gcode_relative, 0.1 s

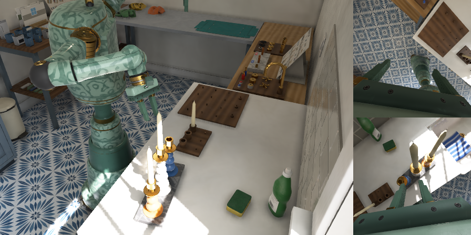R 320 -550 344, 26 -29 -92, -73 -69 1, 34. L 481 307 493, 2 0 -100, 0 -100 0, 110. Base. Camera 391 -1401 945, 2 81 -59, 100 -2 1

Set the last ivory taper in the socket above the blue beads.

T1 G91 G1 X6.9 Y20.0 Z-11.0 A-0.1 B0.4 C1.9 S33.8
